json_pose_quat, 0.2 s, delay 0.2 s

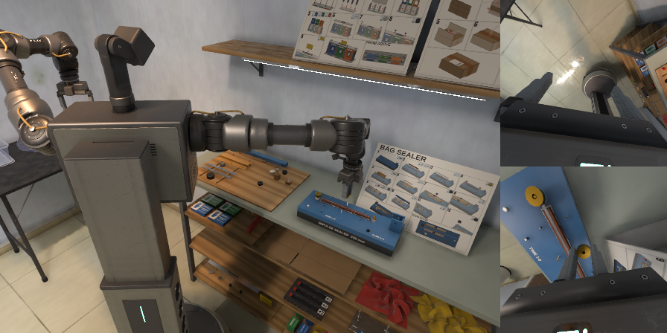R 209 -750 105, 0 0 -100, 70 -72 0, 25. L 534 380 359, 0 0 -100, 0 -100 0, 110. Base. Camera -819 -331 864, 86 -2 -52, -3 -100 -1
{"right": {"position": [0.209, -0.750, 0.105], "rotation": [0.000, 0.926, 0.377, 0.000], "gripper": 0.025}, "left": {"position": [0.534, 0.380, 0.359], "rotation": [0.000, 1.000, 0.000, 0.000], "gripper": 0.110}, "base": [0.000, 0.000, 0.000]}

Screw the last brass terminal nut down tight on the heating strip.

{"right": {"position": [0.142, -0.798, 0.107], "rotation": [0.001, 0.861, 0.508, -0.002], "gripper": 0.018}}
